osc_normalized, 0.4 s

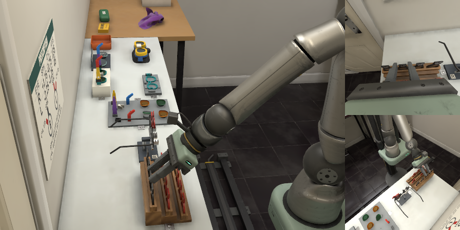R 498 -23 111, 72 1 -69, 0 -100 -1, 28. Camera 575 708 766, -14 -83 -54, -99 14 3

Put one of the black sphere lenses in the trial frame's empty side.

[0.000, 0.000, 0.000, 0.000, 0.000, 0.000, 0.70]
